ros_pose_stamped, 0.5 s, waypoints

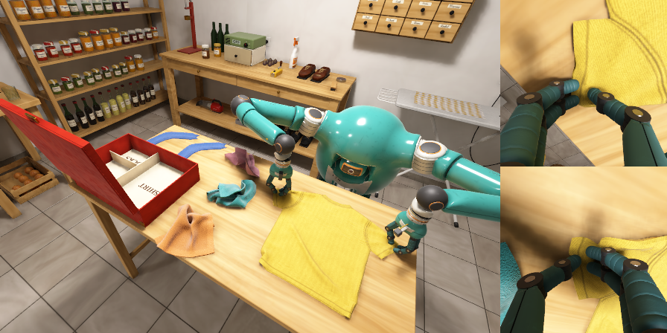R 393 -232 18, -1 2 -100, -36 93 2, 5, tips 0 -12 144, 12 11 146, -12 11 146. L 406 222 18, 0 0 -100, -54 -84 0, 10, tips 0 14 145, 12 -14 146, -12 -13 147. Base. Camera 1075 -7 714, -68 -37 -63, -51 86 5
right_pose: {position: {x: 0.3929, y: -0.2322, z: 0.0177}, orientation: {x: 0.186, y: -0.983, z: -0.011, w: 0.002}}
right_gripper: {position: 0.0055}
right_thumb: {thumb_x: 0.0000, thumb_y: -0.0117, thumb_z: 0.1445}
right_index: {index_x: 0.0115, index_y: 0.0108, index_z: 0.1460}
right_middle: {middle_x: -0.0115, middle_y: 0.0110, middle_z: 0.1460}
left_pose: {position: {x: 0.4058, y: 0.2217, z: 0.0183}, orientation: {x: -0.959, y: 0.284, z: 0.000, w: 0.000}}
left_gripper: {position: 0.0099}
left_thumb: {thumb_x: 0.0000, thumb_y: 0.0138, thumb_z: 0.1455}
left_index: {index_x: 0.0115, index_y: -0.0136, index_z: 0.1464}
left_middle: {middle_x: -0.0115, middle_y: -0.0128, middle_z: 0.1466}
base: {forward: 0.0000, left: 0.0000, turn_left: 0.000}

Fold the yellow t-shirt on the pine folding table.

right_pose: {position: {x: 0.3932, y: -0.2356, z: 0.0141}, orientation: {x: 0.211, y: -0.977, z: -0.010, w: 0.004}}
right_gripper: {position: 0.0000}
right_thumb: {thumb_x: 0.0000, thumb_y: -0.0054, thumb_z: 0.1432}
right_index: {index_x: 0.0115, index_y: 0.0048, index_z: 0.1440}
right_middle: {middle_x: -0.0115, middle_y: 0.0060, middle_z: 0.1447}
left_pose: {position: {x: 0.3992, y: 0.2275, z: 0.0154}, orientation: {x: -0.959, y: 0.284, z: 0.003, w: 0.000}}
left_gripper: {position: 0.0108}
left_thumb: {thumb_x: 0.0000, thumb_y: 0.0145, thumb_z: 0.1454}
left_index: {index_x: 0.0115, index_y: -0.0137, index_z: 0.1475}
left_middle: {middle_x: -0.0115, middle_y: -0.0135, middle_z: 0.1469}
